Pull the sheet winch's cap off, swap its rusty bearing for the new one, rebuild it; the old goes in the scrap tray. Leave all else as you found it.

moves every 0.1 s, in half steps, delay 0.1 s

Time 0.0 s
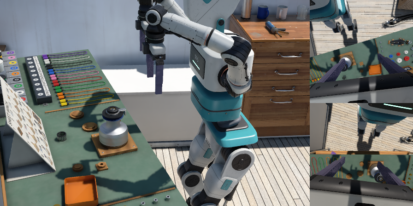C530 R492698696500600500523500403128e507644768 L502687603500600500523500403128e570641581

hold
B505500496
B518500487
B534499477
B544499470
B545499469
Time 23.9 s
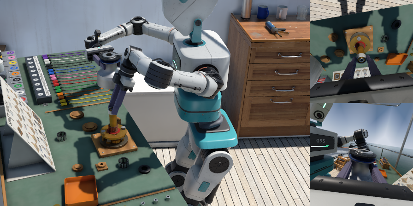C530 R455705684546502411411500454058e481696793 L458736641466593486536499407041e506664580

L461476505500504500500
L434514508500506500500
L414538512500508500500
L404548513499510501500
L402550513500510503500
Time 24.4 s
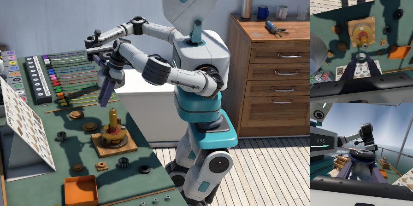C530 R455705684546502411411500454058e481696793 L444732643466593488532500405041e502664585

L400550512500510503500e458534540
L400550512500510503500e459534545
L400550514500510503500
L401552516500510503500
L404552513500510503500
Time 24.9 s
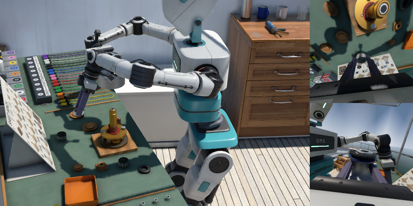C530 R455705684546502411411500454058e481696793 L417746647465593491523499403041e490674597

L412554512500510503500
L437554508501508504500
L467552505
L487534501
L497514500500500500500
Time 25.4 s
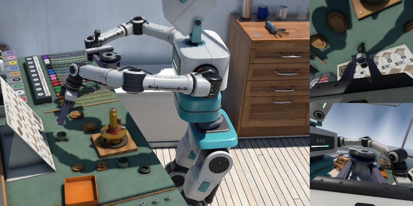C530 R455705684546502411411500454058e481696793 L398761650464593494516500401041e483687610

hold
L501500501
hold
hold
L503512497
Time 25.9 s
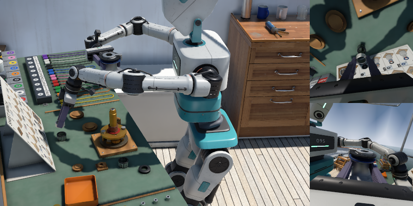C530 R455705684546502411411500454058e481696793 L397763650464593494516500401041e482689611

L504528496
L504538496
L504538496
L503530497
L501522499500500500516
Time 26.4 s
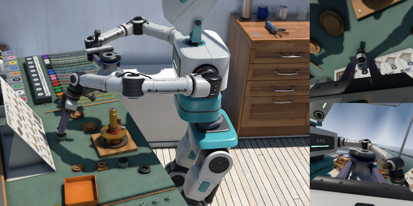C530 R455705684546502411411500454058e481696793 L398771649464593494516500401041e482692610

L500512500
hold
hold
hold
hold
L500484500
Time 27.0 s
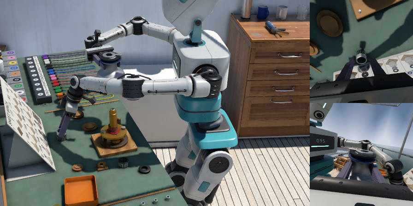C530 R455705684546502411411500454058e481696793 L398773649464593494516500401057e482694611

L503466500
L514442498501498499500
L533428495502496496500
L561428491500494492500
L585438490502492487500
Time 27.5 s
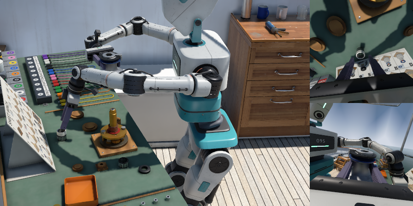C530 R455705684546502411411500454058e481696793 L405759648467594494518500402057e485685605

L595442490504490486500e531448451
L598444487504490483500
L600444488504490483500
L601444490504490483500
L600444488504490483500
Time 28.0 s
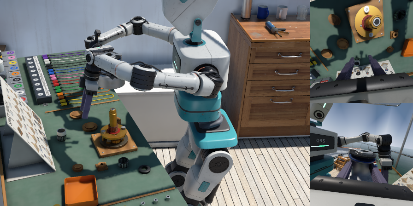C530 R455705684546502411411500454058e481696793 L429744645478597494526500404057e492675594

L600444488504490483500
L595446490505490485500e539472465
L588452491504490486500e539474468
L571476492503492489500e527486476
L550506496502496490500e515502481
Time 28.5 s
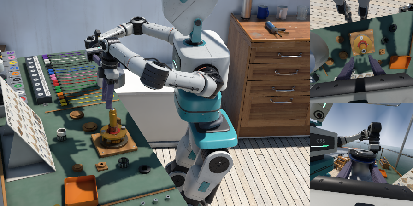C530 R455705684546502411411500454058e481696793 L453731642490599496535500406057e502667583

L527548497502498493500e502518487
L510580499
L503598500
L501602501
L500586500
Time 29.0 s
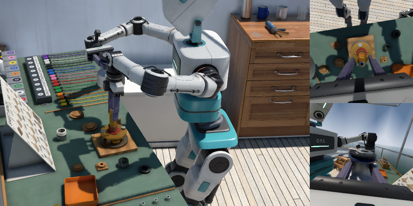C530 R455705684546502411411500454058e481696793 L459749641494600497536499407057e502672580

L500564500500500500460
L503536500500500500460
L501512501501500501460
L500502500
L499500501501500501460
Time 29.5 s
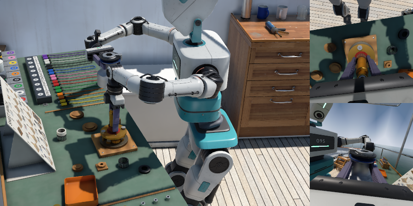C530 R455705684546502411411500454058e481696793 L459761641494600497536500407042e500679579

L499500501500500500490e500492503
L499500501500500500490
L499500501501500501490
hold
hold
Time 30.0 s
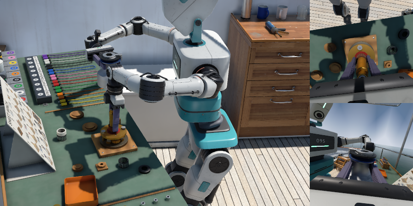C530 R455705684546502411411500454058e481696793 L459761641494600497536500407042e500678580

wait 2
L500486503
L499466501
L499436501
L500412503
L500398503
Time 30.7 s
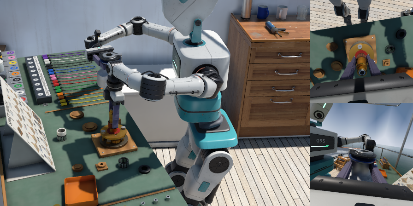C530 R455705684546502411411500454058e481696793 L459754641494600497536500407042e501676579

L499394501e517454507
L499402499
L496422490
L493458471500500500500
L487494450
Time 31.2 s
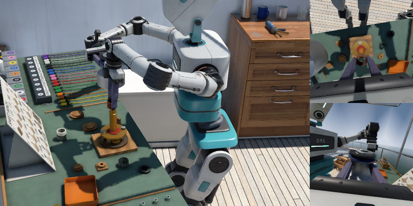C530 R455705684546502411411500454058e481696793 L458729641494600498536500407042e505666580

L481522428500498500500
L479538414500496500500
L477546408e528530462
L475546407499498501500e527526467
L475546407499496501500
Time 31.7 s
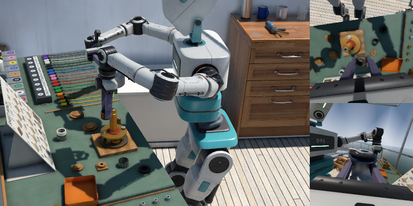C530 R455705684546502411411500454058e481696793 L452735621494600498538501407042e511672571

L477546408
L477546408
L477544408499498501500
L475544407499496501500
L475546407499496501500
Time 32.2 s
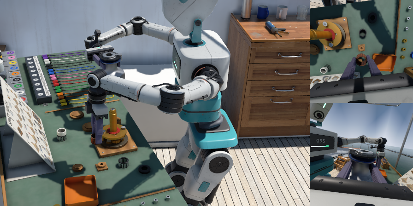C530 R455705684546502411411500454058e481696793 L445749593494600498540500408042e517682563

L477546408e503516495
L477544408499498501500
L475542409499496501500
L475544412
L478536428499498501500
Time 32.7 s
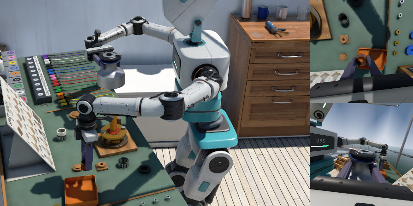C530 R455705684546502411411500454058e481696793 L438760570495600498543500410042e516687563

L486526445
L490512471
L496504490
hold
hold
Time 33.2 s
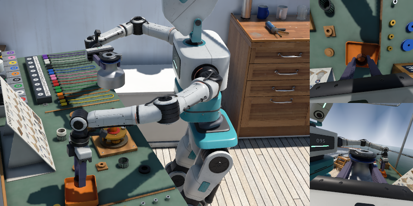C530 R455705684546502411411500454058e481696793 L434767558494600497543500410042e513691565

hold
L500510500
L500524500
L501540501
L500548500
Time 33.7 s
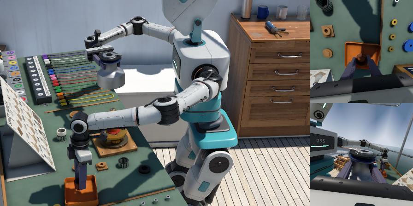C530 R455705684546502411411500454058e481696793 L434771558494600497543500410042e513692565

L501540499
L500524500500500500516
L501510501
hold
hold
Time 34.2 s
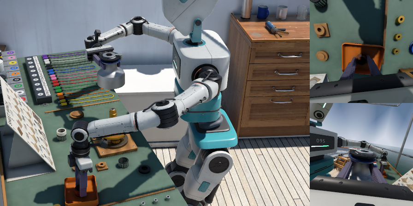C530 R455705684546502411411500454058e481696793 L434778558494600497544500410042e512696565

hold
L500500500
hold
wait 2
L500484500
L500468500
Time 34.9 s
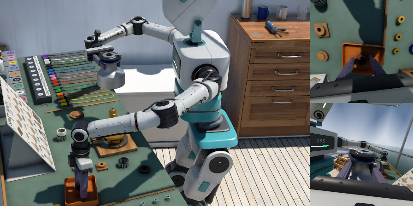C530 R455705684546502411411500454058e481696793 L434778558494600497543500410058e512696565

L498448504
L496438514
L485452537498502504500
L475476562497506505500e492480510
L466492582495508507500e481484517
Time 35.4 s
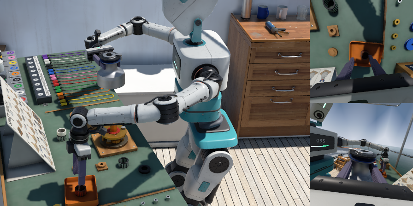C530 R455705684546502411411500454058e481696793 L432766564492600496542500409058e512691565

L461498594497510508500e472490523
L461500600497510508500
L461500600497508508500
L459502598498508510500
L459502598498510510500
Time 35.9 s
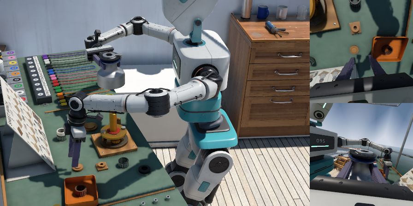C530 R455705684546502411411500454058e481696793 L421766590484599494535499406058e505688572

L459500598498510510500
L461500600498510510500
L461500600497510511500
L461500600497510511500e460498557
L459500598498508510500e463496563
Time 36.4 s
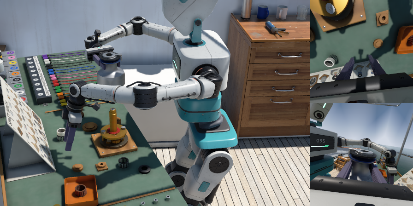C530 R455705684546502411411500454058e481696793 L411766617475596493526499403058e494688584

L459500598498508510500
L461500597498510510500
L461498594499510511500
L469498579500508508500
L477500558500506506500
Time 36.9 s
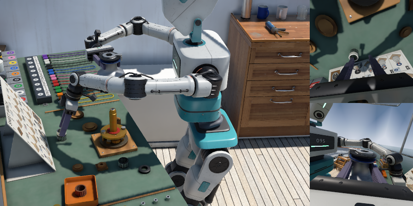C530 R455705684546502411411500454058e481696793 L400766644466594494518500402058e484689603

L487500530
L495498512
L500498503500500503500
hold
hold
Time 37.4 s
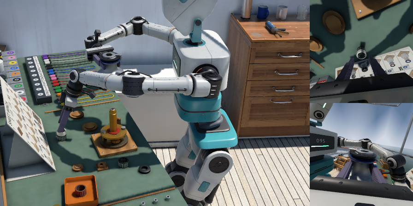C530 R455705684546502411411500454058e481696793 L398767650464593494516500401058e482691610

hold
L501508499
L501518499
L500534500
L501546501
L501546501
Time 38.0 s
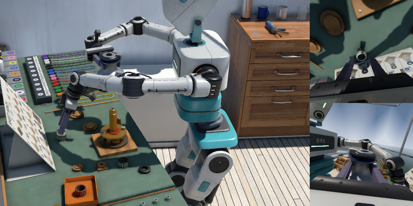C530 R455705684546502411411500454058e481696793 L398771650464593494516500401058e482693610

L501538501500500500460
L501522501500500500460
L500510500500500500460
hold
L501500499500500500460
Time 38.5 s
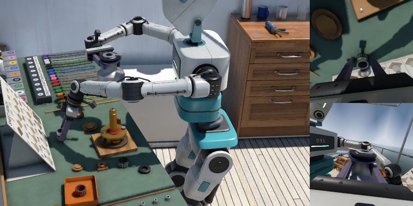C530 R455705684546502411411500454058e481696793 L398779650464593494516500401052e482697612

L503498500500500500490
L500498500500500500490
L500498500500500500490
hold
hold
hold
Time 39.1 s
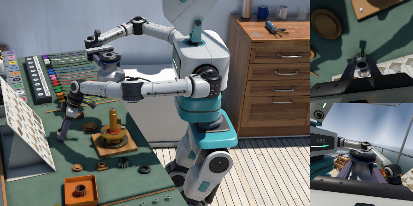C530 R455705684546502411411500454058e481696793 L398779650464593494516500401041e482697612

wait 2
L500484500
L501464499
L508434500
L518412500
L537404496
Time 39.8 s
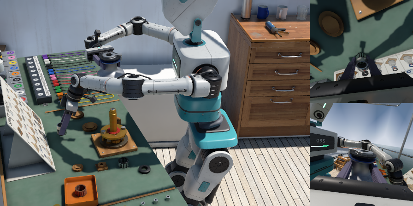C530 R455705684546502411411500454058e481696793 L399769650464593494516500401041e482693610

L554408492
L574420490
L587432489e540442443
L594442488
L597444488500498497500
